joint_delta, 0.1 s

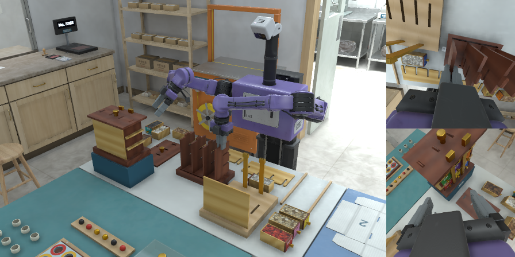R joints 117 81 91 130 -63 -134 130, 454 -388 327, 51 -44 -74, -66 -75 0, 94. L joints 118 11 77 99 88 95 -127, 401 -51 204, 0 0 -100, -1 -100 0, 8. Torso joints 715. Base. Camera 1616 731 1009, -71 -55 -44, -60 80 -3

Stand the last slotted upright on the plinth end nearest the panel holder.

R499498500497498502497500 L481498488506490479514492 B500500500
